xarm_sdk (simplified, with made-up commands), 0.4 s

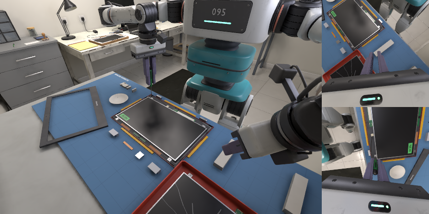R 320 -189 104, 0 0 -100, 92 -38 0, 13. L 493 212 119, -30 -40 -87, -80 60 0, 16. Base. Camera 793 226 443, -63 -48 -61, -59 80 -2
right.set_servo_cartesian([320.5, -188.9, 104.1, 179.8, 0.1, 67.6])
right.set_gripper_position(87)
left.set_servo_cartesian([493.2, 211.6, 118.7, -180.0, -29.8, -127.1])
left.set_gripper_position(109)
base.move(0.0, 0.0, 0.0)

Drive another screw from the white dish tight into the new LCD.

right.set_servo_cartesian([320.7, -189.0, 96.4, 179.9, 0.1, 50.2])
right.set_gripper_position(0)
left.set_servo_cartesian([493.4, 211.6, 118.6, -180.0, -29.8, -127.1])
base.move(0.0, 0.1, 0.0)
